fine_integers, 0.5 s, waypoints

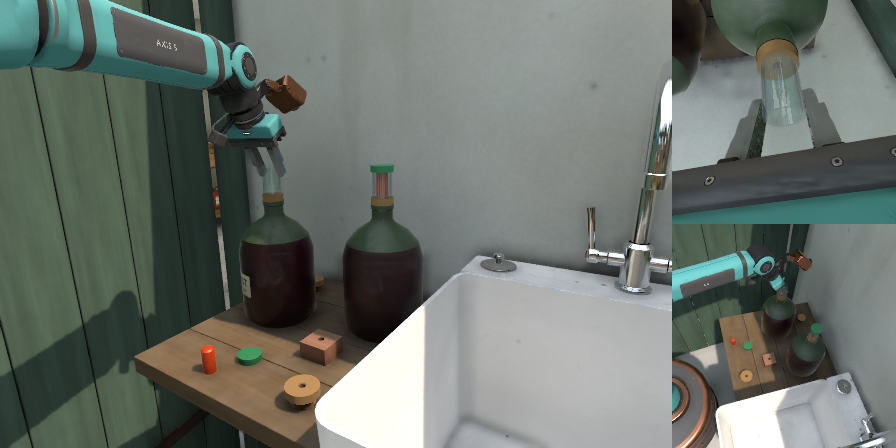R 744 65 333, 50 0 -87, 0 100 0, 37. Base. Camera -7 -453 446, 87 43 -25, 43 -90 -3
74393,6532,33323,-7,26181,0,3710,0,0,0

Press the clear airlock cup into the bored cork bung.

74537,6555,32961,-4,26180,15,5009,-6,1,1
